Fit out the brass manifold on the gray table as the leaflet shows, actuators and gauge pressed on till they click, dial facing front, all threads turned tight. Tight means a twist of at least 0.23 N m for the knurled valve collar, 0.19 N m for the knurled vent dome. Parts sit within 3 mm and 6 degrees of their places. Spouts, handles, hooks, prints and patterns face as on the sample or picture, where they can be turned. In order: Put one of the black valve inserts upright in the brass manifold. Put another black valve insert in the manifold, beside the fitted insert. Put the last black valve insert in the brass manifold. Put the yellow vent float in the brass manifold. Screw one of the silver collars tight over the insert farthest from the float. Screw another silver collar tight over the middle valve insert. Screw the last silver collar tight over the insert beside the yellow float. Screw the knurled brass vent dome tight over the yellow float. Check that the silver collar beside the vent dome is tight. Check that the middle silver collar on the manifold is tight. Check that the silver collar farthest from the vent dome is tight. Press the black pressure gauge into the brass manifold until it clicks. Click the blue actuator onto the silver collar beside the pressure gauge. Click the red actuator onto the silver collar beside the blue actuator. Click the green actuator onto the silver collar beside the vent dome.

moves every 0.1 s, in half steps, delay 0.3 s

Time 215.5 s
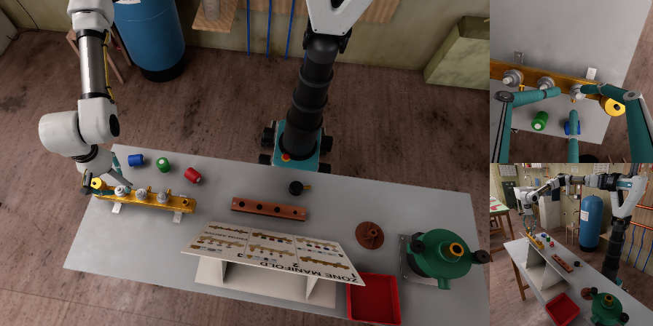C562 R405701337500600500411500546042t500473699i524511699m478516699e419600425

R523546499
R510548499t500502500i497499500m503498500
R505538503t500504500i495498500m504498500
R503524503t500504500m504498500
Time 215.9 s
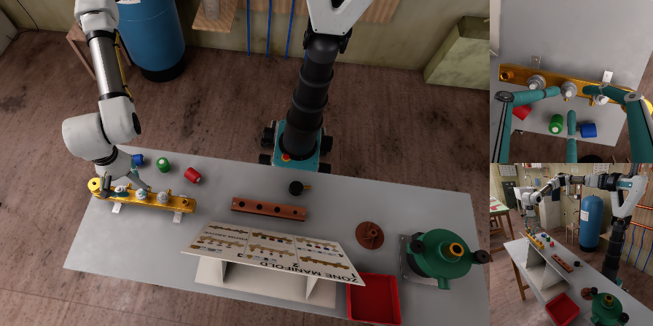C562 R416703335500600500411500546044t500472699i525514700m476514700e419600423

R503512503498502501500t500504500i495497500m504497500
Rt500504500i499500500m504497500
Rt500504500m504498500
R503496501500502500500t500504500m505498500
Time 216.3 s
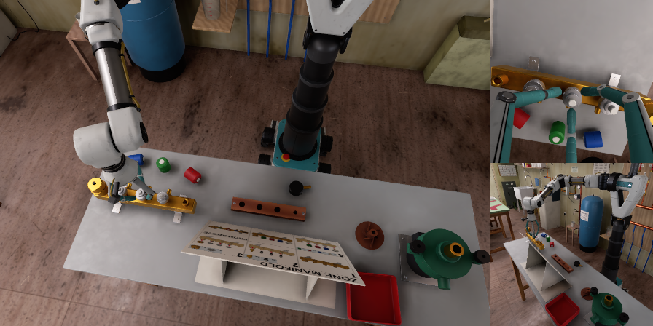C562 R417710335500600500411500546036t500476699i521512700m479512700e420603421

Rt500504499i492494498m507496498
Rt500514495i479487492m518489492
Rt500518494i474485490m523486490
Rt500517494i476486491m523488491
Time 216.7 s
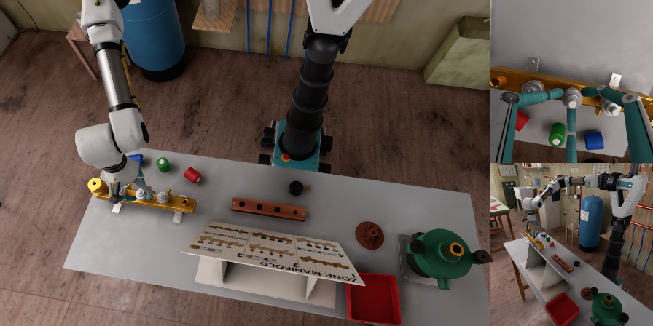C562 R417711335500600499412500547031t500479700i521513700m482510700e420603421

R503496501t500517494i476485491m523488491
R503496501500502500500t500518494i475484490m524488490
R503496501500512500500
R503496501500522500500t500518494i474483489m525487490
R503496501500530500500
R503496501500532500500t500521492i470483487m527484487
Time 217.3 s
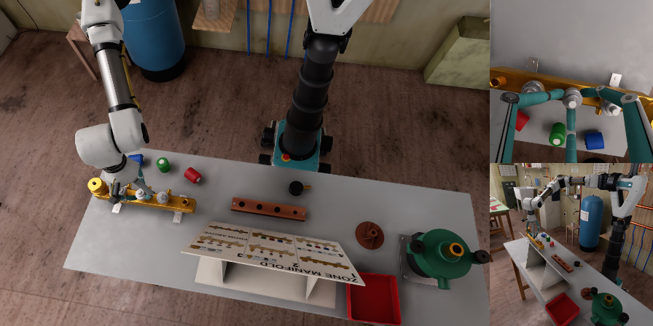C562 R417711335500600500412500548027t500481698i519512699m484509699e420603421

R503496501500532500500t500516495i475487491m521486491
R503496501500532500500i474489491m520485491e502496493
R501496502500534500500t500518494i470488489m522482490
R501496502500534500500t500521493i466488487m524479488
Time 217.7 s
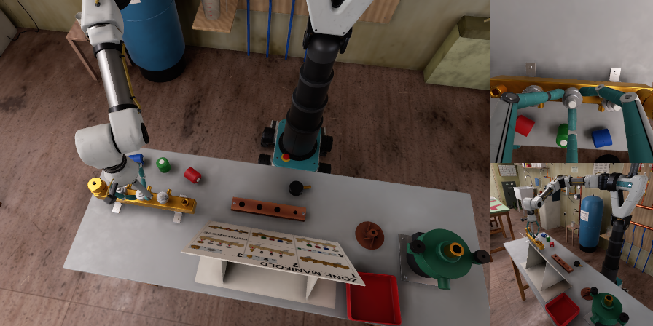C562 R417711335500600500420500561027t500481698i520510699m485511699e420603421

R501496502500534500500t500523492i463487485m527476486
R501496502500532500500i462489485m526475486
R501496504500526500500i462491485m525474486
R501496504500520500500i461492485m524473486
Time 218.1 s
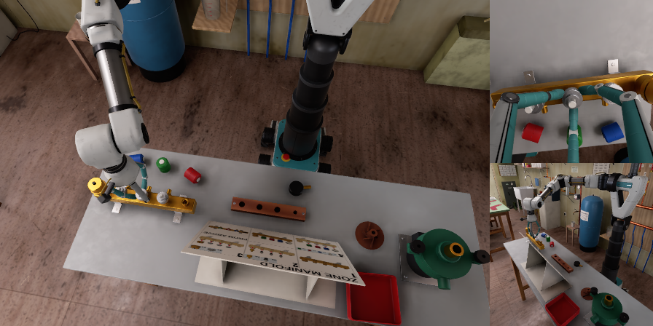C562 R417711335500600500434500575027t500481698i521507699m487513699e420603421

R501496504500516500500i461493485m524472486
R501496504501514502500m523471486
R503496503500498500500i460494485m523470486
hold
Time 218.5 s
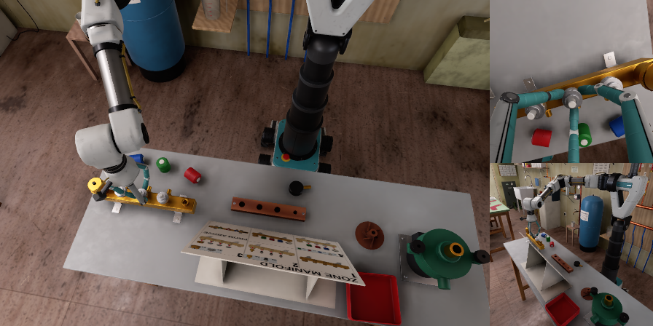C562 R417711335500600500446501584026t500481698i521506699m487513699e420603421

Rt501523491i459496484m522469485
hold
hold
R503496501500490500500
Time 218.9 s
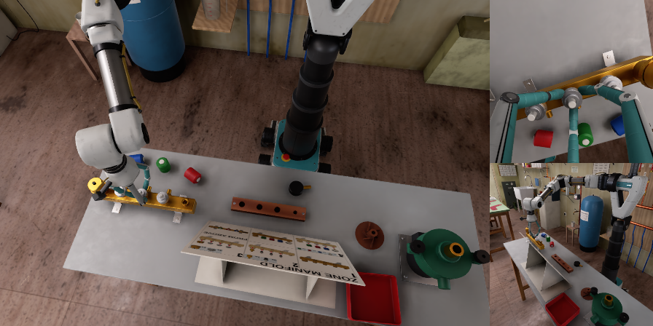C562 R417711335500600500447500585026t500481698i520507699m486512699e420603421

R501496502500474500500t501518494i473490490m521482490
R501496502500456500500t500506498i490498497m506492497
R501494502498446501500t500499500i501499500m500501500
R503484501498458501500t500499500i502500500
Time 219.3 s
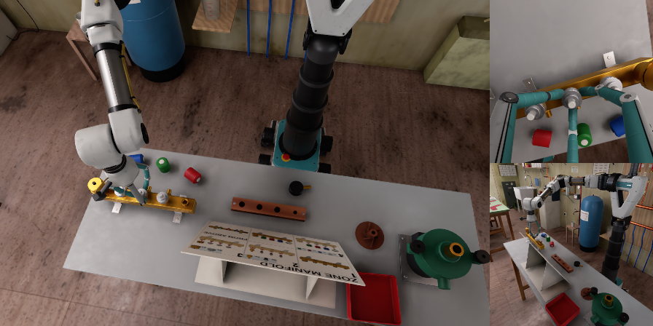C562 R417711335500600500445500584026t500481698i519509699m485511699e420603421

R503472503498476501500t500499500i503499500m501502500
R507454502t500499500i503500500m500502500
R513442500500494500500t500495500i504502500m495503500e497478505
R532446496500490500500t500495501i503503500m494502500
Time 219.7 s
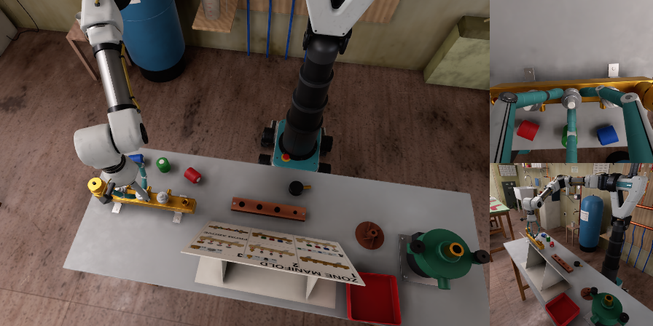C562 R417711335501600499424501565031t500478698i520511699m482511699e420603421

R553458493503484501500t500496501i502503500m494501500
R571478491503478501500t500498501
R577494490501476502500
R565516491500480500500i500501500
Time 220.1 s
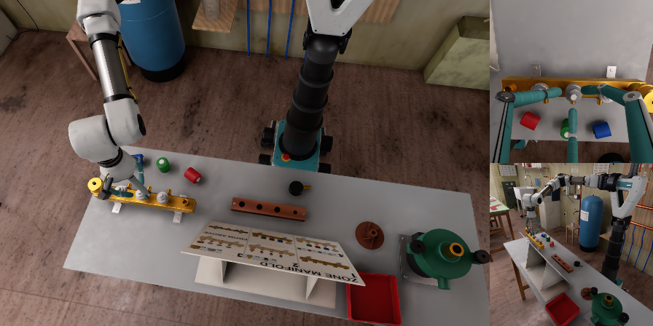C562 R419703334500600499421501561040t500474699i524512699m479515699e419600423

R545532496500486500500
R525544498
R511546501t500503500i498499500m502498500
R503540501t500505500i496498500m504497500e506512485
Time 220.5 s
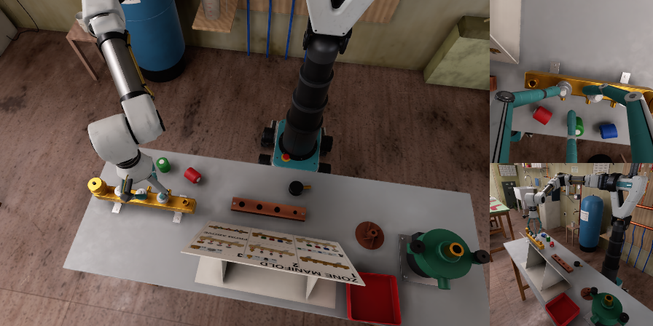C562 R430701332500600500413500550043t500472700i525514699m476514699e420600420

R501526504t500505500
R503512501t500505500i496498500m504498500
Rt500505500i496498500m504498500
R503498501500502500500t500505500i496498500m504498500
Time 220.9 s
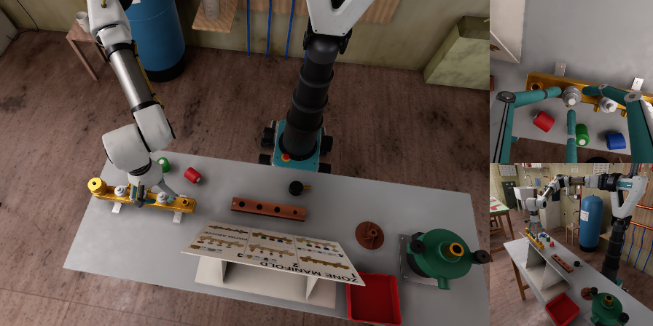C562 R433709332500600500412500547039t500475699i523513699m478513699e421603417

Rt500499500i501500500m504498500
Rt500509497i489493496m511493496
Rt500519493i477486491m522487491
Rt500521493i475486491m523486491
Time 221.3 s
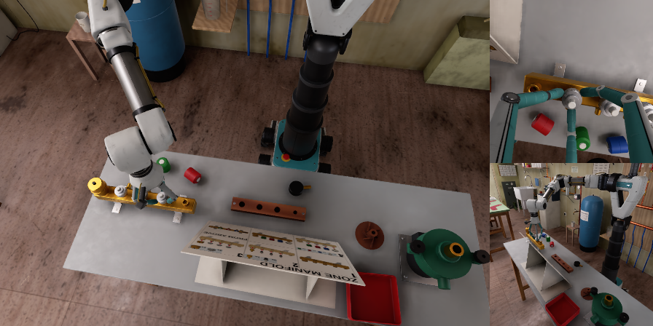C562 R433711332500600500412500548030t500479700i519512700m482511700e422603417

Rt500519493i477488491m521487491
Rt500519493i476487490m522486490
Rt500522493i473485489m526484489
Rt500524492i470483487m529482487
Rt500525491i468482486m530481486e499510504
Re498528507
Re497544516
Re497552518
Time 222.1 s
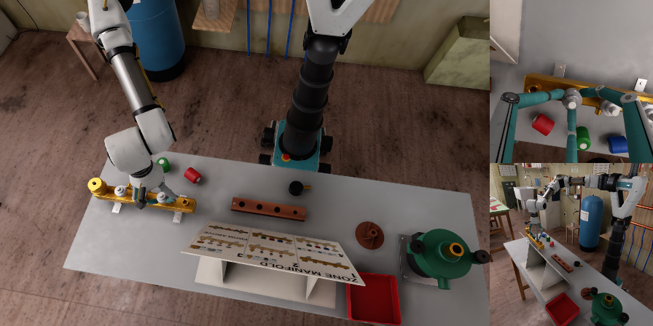C562 R433711332500600500412500548027t500481699i518510699m484510699e422603417

Re499554517
Re501554516
Re502552514
Re504550513
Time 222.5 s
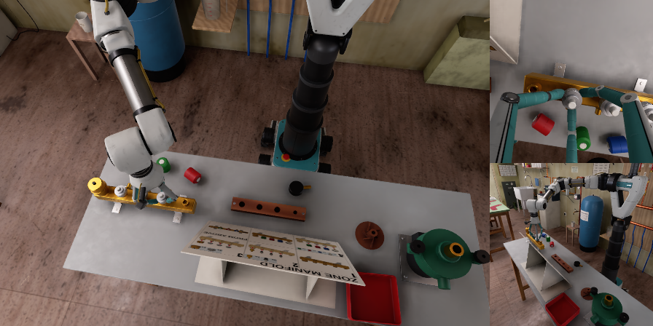C562 R433711332500600500412500548027t500481698i518510699m484510699e421609419

Re506550513
Re508552512
Re510554511
Ri468483486m529480486e513556508
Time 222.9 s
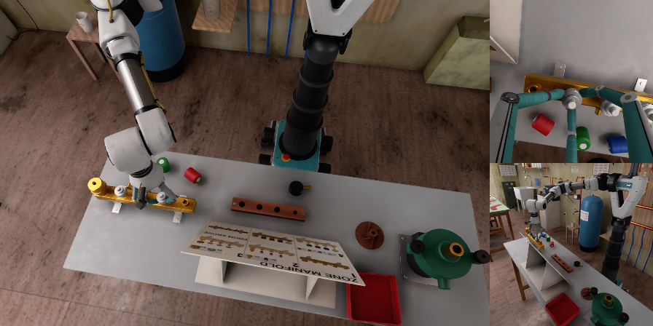C562 R433711332500600500412500548027t500481698i518510699m484510699e421617421

Re516556510
R503496501e519558506
R503496501498504501500e519556506
R503496501500514500500e516540503
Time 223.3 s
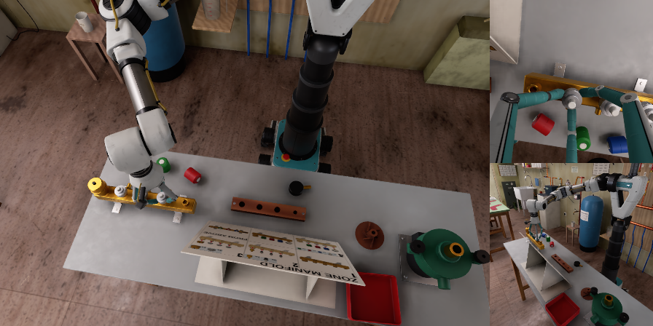C562 R433711332500600500412500548027t500481698i518510699m484510699e424629424

R501496502500524500500
R503496501500532500500
R501496502501534502500i466485485m528478485
R501496502501534502500
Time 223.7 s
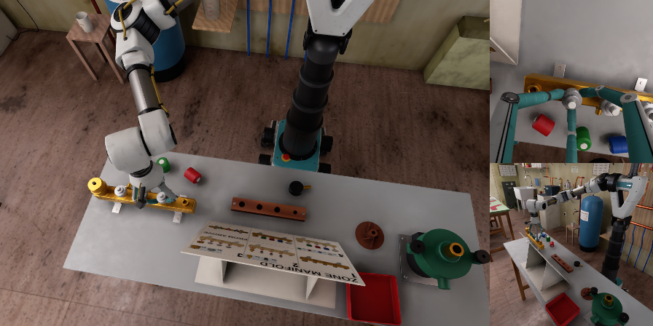C562 R433711332500600500413500550027t500481698i518510699m484510699e426636424

R500496500500532500500i464488486m526476486
R503498501500498500500m524475486
Ri462491485m523473486
hold
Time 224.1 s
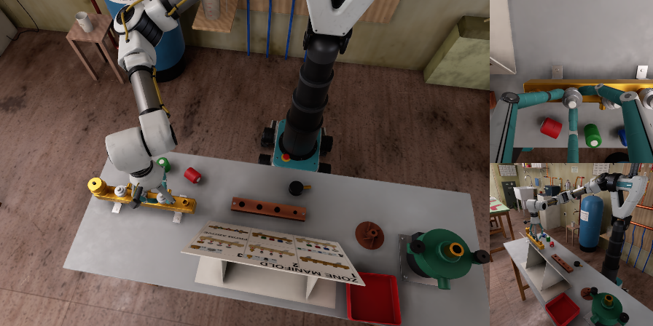C562 R433711332500600500424500565027t500481699i521507699m486512698e427637424

hold
hold
R503496501500510500500t501525491i463491485m524472486
R503496501500518500500
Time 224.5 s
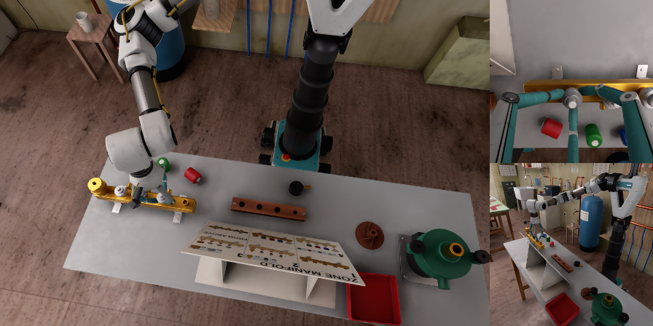C562 R433711332500600500423500564027t500481698i520508699m486512698e427637424

R503498501500524500500t501525491i462491485m523471486
R501498504500524500500t501524491i461492485m526478486
Rm528480486
hold
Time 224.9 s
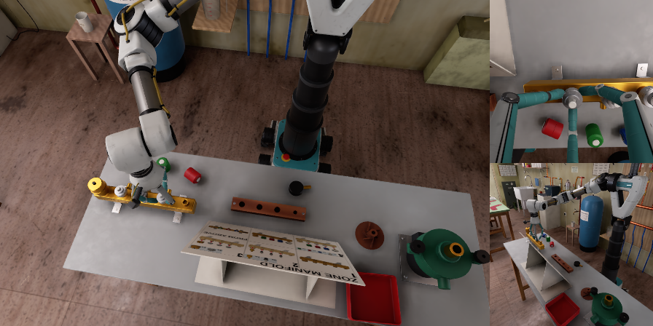C562 R434711332500600500425500567026t500481698i520509699m483508698e427638424

hold
Rt501523492i460494485
hold
Rt501518494i473490490m522484490
